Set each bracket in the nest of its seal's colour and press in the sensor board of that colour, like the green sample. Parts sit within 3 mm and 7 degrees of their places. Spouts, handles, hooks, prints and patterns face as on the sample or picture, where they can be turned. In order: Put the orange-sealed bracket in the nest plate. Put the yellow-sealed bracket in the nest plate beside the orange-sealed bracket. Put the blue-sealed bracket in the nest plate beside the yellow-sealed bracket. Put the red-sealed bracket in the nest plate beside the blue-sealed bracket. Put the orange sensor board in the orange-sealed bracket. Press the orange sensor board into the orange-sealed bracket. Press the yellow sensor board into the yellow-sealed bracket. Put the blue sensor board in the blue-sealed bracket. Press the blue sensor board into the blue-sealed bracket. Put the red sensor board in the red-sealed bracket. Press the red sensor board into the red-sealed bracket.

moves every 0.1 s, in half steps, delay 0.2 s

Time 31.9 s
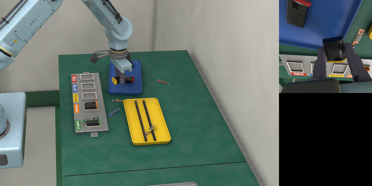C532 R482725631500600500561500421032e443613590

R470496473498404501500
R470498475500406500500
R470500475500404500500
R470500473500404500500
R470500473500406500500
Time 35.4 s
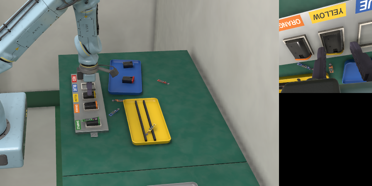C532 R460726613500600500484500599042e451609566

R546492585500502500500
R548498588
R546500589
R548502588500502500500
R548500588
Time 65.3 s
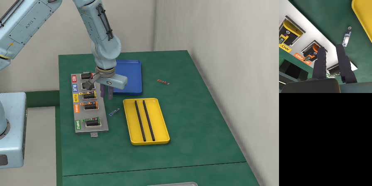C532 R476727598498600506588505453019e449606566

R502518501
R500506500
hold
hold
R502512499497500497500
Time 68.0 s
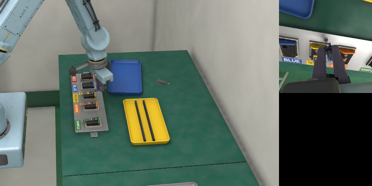C532 R464724617507600503544500410011e428603592

R458514557502530499500
R478518531500512500500
R491512513
hold
R500500500
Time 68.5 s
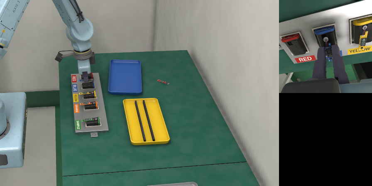C532 R452728632508600501514500401011e418606604

hold
R500502500500500500500
R500502500496500501500
R501504502490500503500
R500508500485502504500
R499512498485502504500
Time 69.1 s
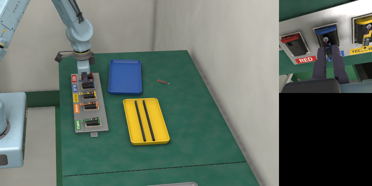C532 R452728633508600499514498401011e417608606

R500514500490500503500
R500512500
R500508500
hold
hold
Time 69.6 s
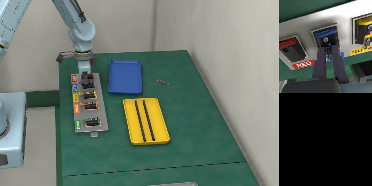C532 R452731633505599490514490402011e416611610

hold
R500500500500500500503
hold
R502494499
R504484499505500503500
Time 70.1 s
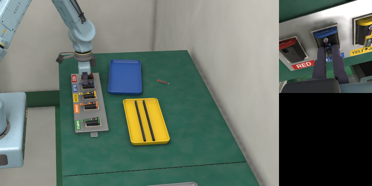C532 R452731633505599490514490402014e416611610

R511486495508498506500
R523500487510496507500
R523512487510498506500
R512518492
R500522500
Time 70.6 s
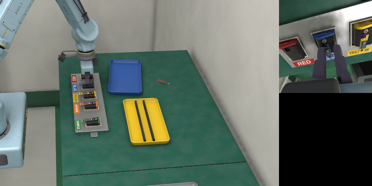C532 R456730631501600496516496401014e424610604

R498526501
R499528498
hold
hold
R500512500499498502504
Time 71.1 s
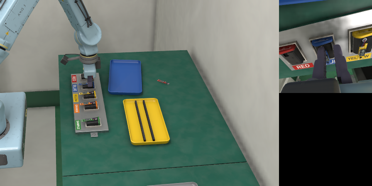C532 R456731631501600499515499401014e425610604

R500496500
R500480500498500501500
R505468503498498501500
R536468511498482501500
R569476518498462501500
R589486521501436502500
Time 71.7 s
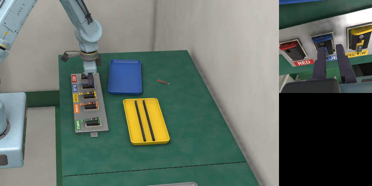C532 R458726631500600498519498402018e425608601

R591494522501412502500
R594498524499404502500
R594500524498402501500
R591502522498406501500
R587502521498410501500
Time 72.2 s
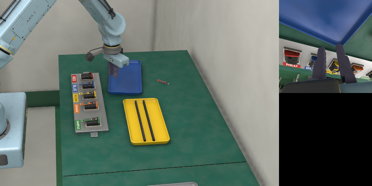C532 R482723638500600497580498440018e443617595

R583502521498412501500
R580500519498416501500
R576502520498418501500
R574504519498420501500
R574506519500424500500
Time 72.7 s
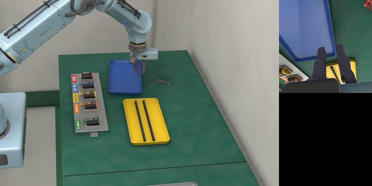C532 R506723643502600496598499519018e458634593

R569516516499430498500
R563530516498434499500
R551536513498444499500
R531538508500468500500
R511528503
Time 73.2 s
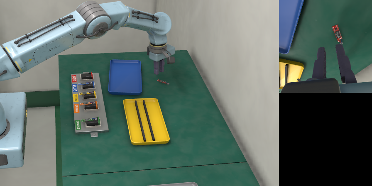C532 R524728648504600497564500577018e465657596

R502514501
hold
R500500500
hold
R501504502
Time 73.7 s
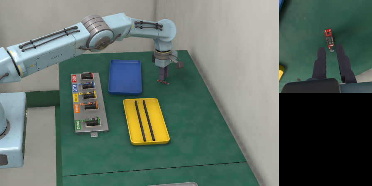C532 R527733649504600498557500582018e466662597

R502514501
R502522501
R502520501
R502514501
R502508499
hold
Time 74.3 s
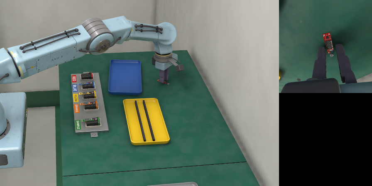C532 R527737649504600498557500582018e466666598

R500500500
hold
hold
R500500500500500500491
hold
hold
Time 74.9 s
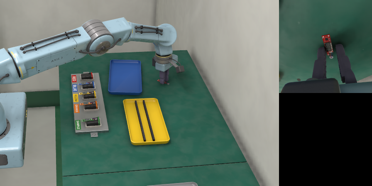C532 R528738649504600498557499582018e466667598

hold
R498494501
R498480501500500500497
R490462501500498500500
R469446500500494500500
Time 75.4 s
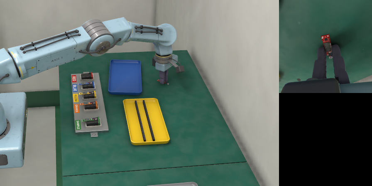C532 R527737649504600498557500582012e466665598

R448442500500488500500
R431460498500480500500
R418480498500474500500
R408490499499472498500
R402496498498470499500
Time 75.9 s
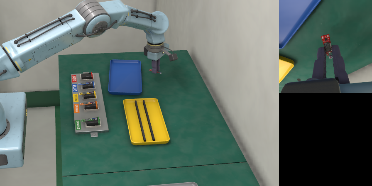C532 R515725649505600498547499588012e461640592

R396500498498466501500
R395500496498466501500
R393500497500466500500
R396500500500468500500
R396502498499468498500
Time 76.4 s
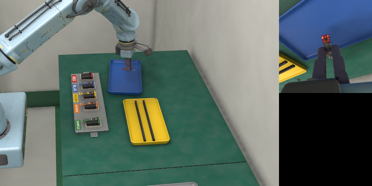C532 R487724648507600499518500598012e452623590

R396500498499468498500
R396504498498470501500
R404508498498472501500
R429516499500482500500
R458520499
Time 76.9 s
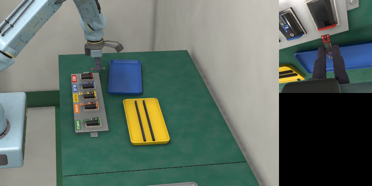C532 R458725647508600501487500599012e441613593

R484518500500498500500
R496508501
hold
hold
R500502500503500503500
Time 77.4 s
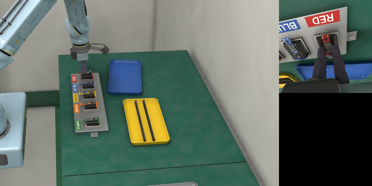C532 R450728647509600502481500598012e439613595

R499504498505500505500
R499508498507500504500
R498510501505498505500
R500512500503498503500
R502512499
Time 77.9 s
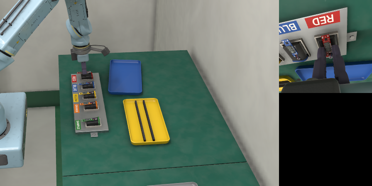C532 R450729647506600506481496598012e441614593

hold
R500502500
hold
hold
R500502500500500500503
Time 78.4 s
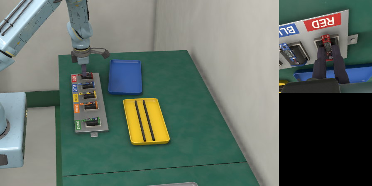C532 R450731647505600507480495598012e442615594

hold
R501496502
R504486505497502503500
R511484511493504506500
R517500518490504507500
R516514519490502507500
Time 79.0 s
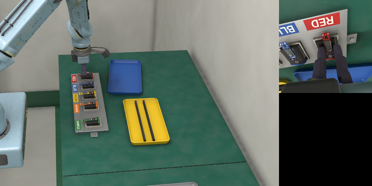C532 R450729648503600505482496598015e443616593

R505520511
R503520503
R500528500
R500530500
R500530500
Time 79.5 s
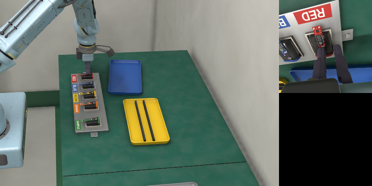C532 R453731650500600499483501599015e446620595

hold
hold
R502514499500500500527
R502500499
R500488500
R500474500
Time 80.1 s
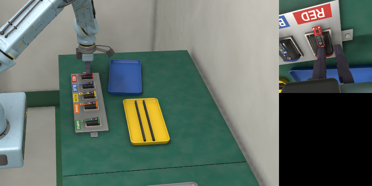C532 R453731651500600499483501599026e445620595

R500452500
R500436500
R500428500
R500430500
R500448500
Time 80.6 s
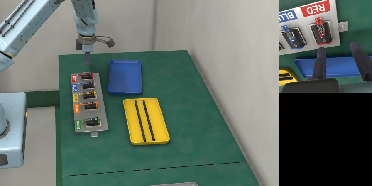C532 R453717651500600500483500599042e442612590

R500470500
R500486500501500502500
hold
hold
hold
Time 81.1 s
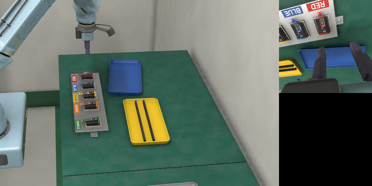C532 R453708650500600500483500599042e440608586

hold
hold
hold
hold
hold
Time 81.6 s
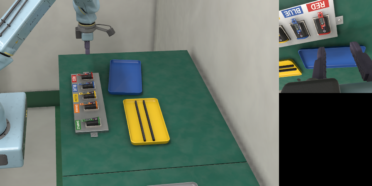C532 R453709651500600500483500599042e440608586

hold
hold
hold
hold
hold
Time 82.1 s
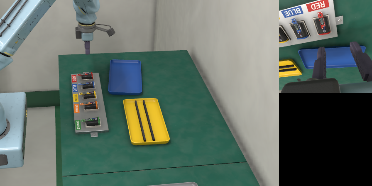C532 R453709651500600500483500599042e440608586

done
